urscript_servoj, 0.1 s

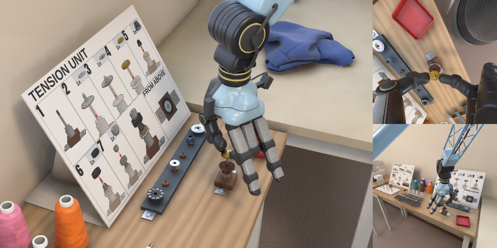R joints 49 48 52 120 121 -43 84, 615 -79 79, 1 -1 -100, -74 67 -1, 18, tips 0 -23 158, 30 116 165, 0 19 160, -30 113 167. Torso joints 480. Camera 532 808 778, 15 -80 -58, -98 -20 2
servoj([0.8541, 0.8300, 0.9060, 2.0894, 2.1143, -0.7511, 1.4634])
rq_move(225)
set_thumb([0.000, -0.023, 0.158])
set_index([0.030, 0.116, 0.165])
set_middle([0.000, 0.019, 0.160])
set_ring([-0.030, 0.113, 0.167])
set_torso([0.480])

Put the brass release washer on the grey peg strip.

servoj([0.8690, 0.8201, 0.9561, 2.0587, 2.1588, -0.8063, 1.4329])
rq_move(250)
set_thumb([0.000, -0.022, 0.157])
set_index([0.030, 0.117, 0.164])
set_middle([0.000, 0.016, 0.159])
set_ring([-0.030, 0.112, 0.167])
